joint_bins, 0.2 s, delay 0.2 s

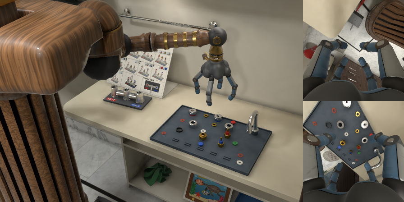R joints -28 72 89 105 -71 -95 16, 622 -465 229, 2 0 -100, -4 -100 0, 135, tips 0 -82 179, 73 0 179, 0 73 179, -73 0 179. L joints 76 77 -96 142 77 -97 140, 437 299 276, 0 0 -100, -26 -96 0, 60, tips 0 40 179, 39 0 179, 0 -40 179, -40 0 179. Torso joints 408. Base. Camera -692 -786 1067, 75 37 -54, 40 -91 -6

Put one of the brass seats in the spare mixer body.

141 130 128 117 128 133 152 134 128 134 128 122 128 128 128 122 128 134 128 128 128 128 128 128 128 128 128 78 128 128 128 128 128 128 128 128 128 128 128 128 128 128 128 128
